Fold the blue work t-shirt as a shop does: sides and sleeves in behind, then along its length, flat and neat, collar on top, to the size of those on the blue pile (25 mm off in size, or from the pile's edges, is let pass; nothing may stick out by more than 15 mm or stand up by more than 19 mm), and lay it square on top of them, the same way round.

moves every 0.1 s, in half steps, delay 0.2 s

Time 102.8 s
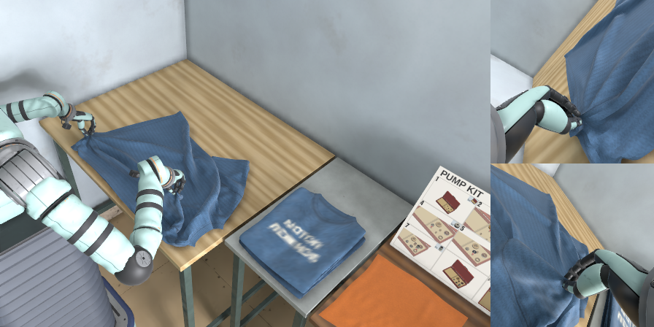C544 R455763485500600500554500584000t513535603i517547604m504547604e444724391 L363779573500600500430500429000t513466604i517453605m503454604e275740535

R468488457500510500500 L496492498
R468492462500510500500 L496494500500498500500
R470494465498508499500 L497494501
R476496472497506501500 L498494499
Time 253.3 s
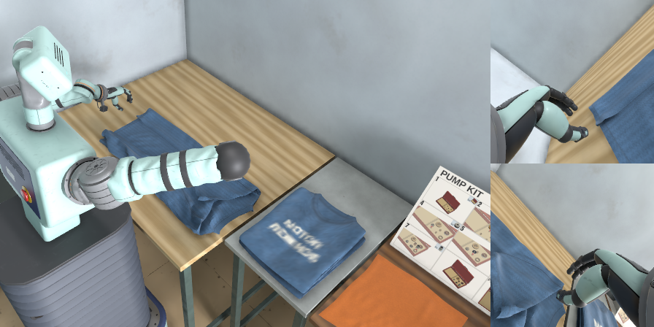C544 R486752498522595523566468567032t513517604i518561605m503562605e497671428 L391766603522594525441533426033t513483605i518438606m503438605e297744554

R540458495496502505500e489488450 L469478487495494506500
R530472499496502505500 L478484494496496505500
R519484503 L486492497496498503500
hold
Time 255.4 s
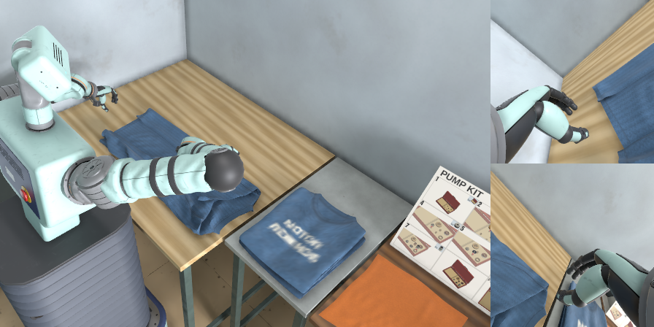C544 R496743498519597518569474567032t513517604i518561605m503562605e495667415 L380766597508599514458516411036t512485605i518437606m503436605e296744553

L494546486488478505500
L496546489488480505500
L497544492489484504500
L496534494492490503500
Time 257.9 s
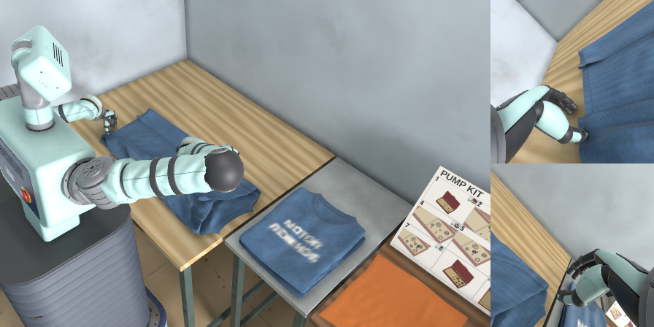C544 R496743497519597518569474567032t513517604i518561605m503562605e495667415 L378790592500600500481500402036t513485605i518436606m503436605e302755547

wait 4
Lt501499501
L498500499
hold
Li500501500
L499500497t500497500i500503500m500501500
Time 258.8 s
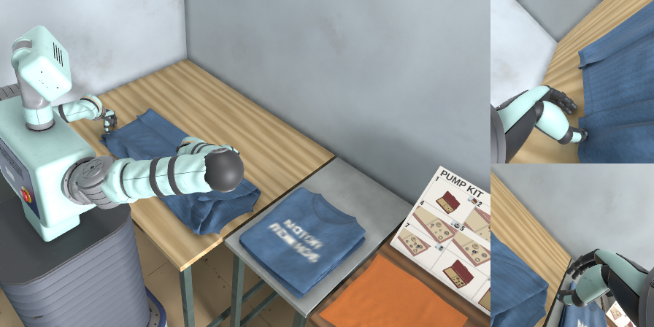C544 R496743498519597518569474567032t513517604i518561605m503562605e495667415 L378790592500600500481500402036t513485605i518436606m503436605e302755547

L500500496t500492499i500506499m500503500
L498500495t500498500i500501500m501500500
L498500495t501492498i500505499m500503499
L498500495t500498500i500502500m500502500
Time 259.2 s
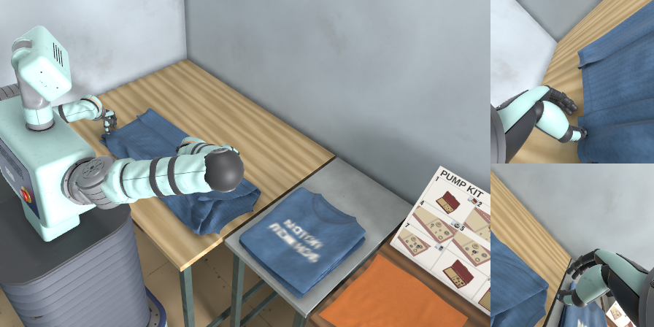C544 R496743498519597518569474567032t513517604i518561605m503562605e495667415 L378790592500600500481500402029t513481604i518441605m503438605e302755546

L498500495t500497500m500501500
L498500495t501493499i500504499m500502500
L498500495t500498500i500503500m500504500
L498500495t500498500i500503500
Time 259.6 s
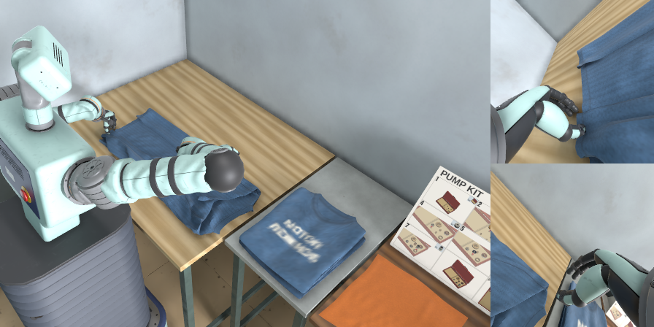C544 R496743498519597518569474567032t513517604i518561605m503562605e495667415 L378790591500600500481500402024t513478604i518443605m503440605e302755546

L497500496t500499501i500502501m500504501
L497500496i500503501m500504501
L498500495t500499501i500503500m500505500
L498502495t500498501i500504500m500506500
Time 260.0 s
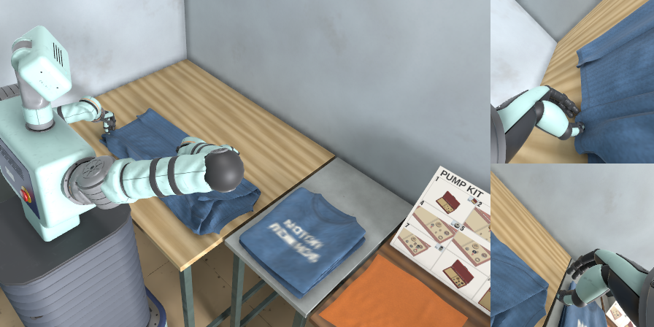C544 R496743498519597518569474567032t513517604i518561605m503562605e495667415 L378790590500600500481500402016t513474604i518446605m503444605e302755545

L496502494t500495499i500505499m500503499
L496500494t501488496i499510497m500504498
L498500495t502482493i499514495m500507497
L498500495
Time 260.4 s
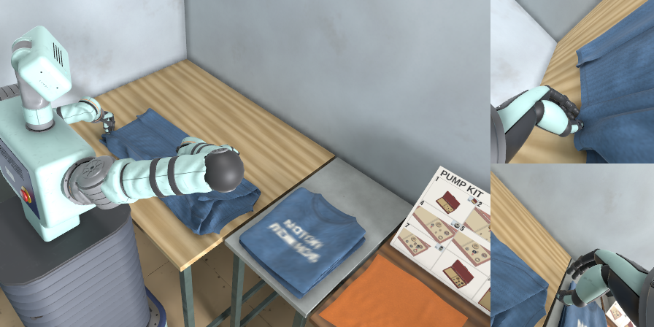C544 R496743497519597518569474567032t513517604i518561605m503562605e495667415 L377790589500600500481500402004t513468603i518452605m504450605e301755544

L498500495
L498500495i500508496
Li500509496m500502499
L498500499t503491496
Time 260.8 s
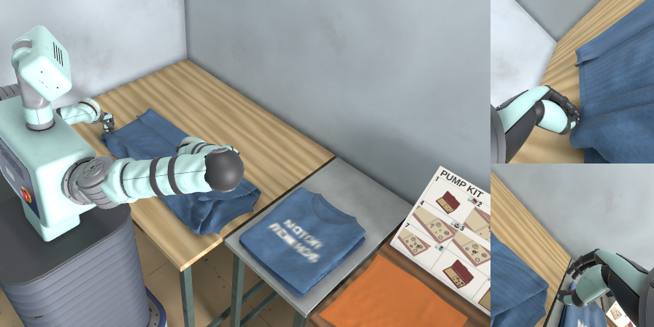C544 R496743498519597518569474567032t513517604i518561605m503562605e495667415 L377791588500600500481500402000t512460601i518456604m503455603e301756544

hold
hold
L500498500m500503499
L502488501500502500500i498509496
L506478501500504500500
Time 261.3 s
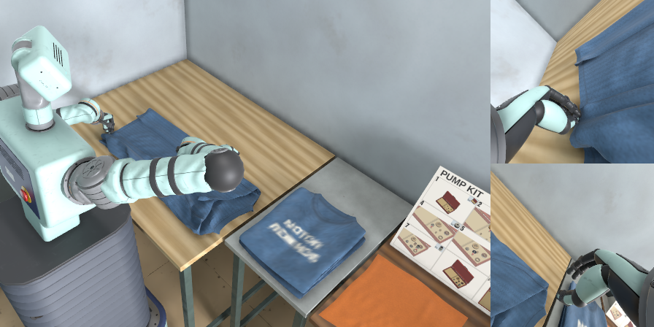C544 R496743498519597518569474567032t513517604i518561605m503562605e495667415 L377791588500600500481500402000t512459600i519456604m503455603e301756544

L513474506500508500500
L517474511500514500500
L519480512500518500500t501508504i500498501m500498502
L519486512501516498500t501505504i500501501m500501502
